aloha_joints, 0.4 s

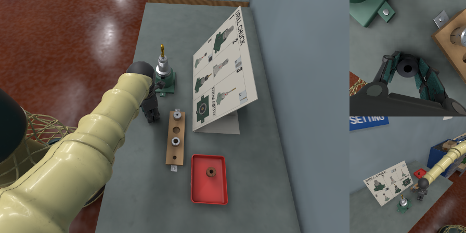R joints 112 24 57 107 104 63 55, 686 -4 21, 1 -1 -100, 32 -95 1, 47. Torso joints 610. Camera 729 -357 668, 8 44 -89, 99 -15 1
[1.959, 0.421, 1.000, 1.868, 1.812, 1.104, 0.958, 0.42, 0.610]

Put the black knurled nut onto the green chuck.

[1.962, 0.427, 1.008, 1.869, 1.818, 1.113, 0.905, 0.34, 0.610]
